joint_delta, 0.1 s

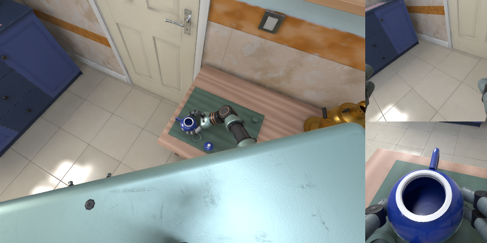R joints 1 6 65 59 -61 -6, 444 -129 46, 26 68 -68, 93 -36 0, 82, tips 0 -51 146, 12 48 146, -12 48 147. L joints -50 15 92 45 26 49, 250 374 103, 88 21 -42, 8 -95 -30, 126, tips 0 75 145, 12 -74 147, -12 -74 147. Torso joints 888. Base. Camera 109 -13 867, 40 -9 -91, -22 -98 0

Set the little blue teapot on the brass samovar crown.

R493501521494494513485t500519499i500484499m500486499 L500500500500500500500 B500500500
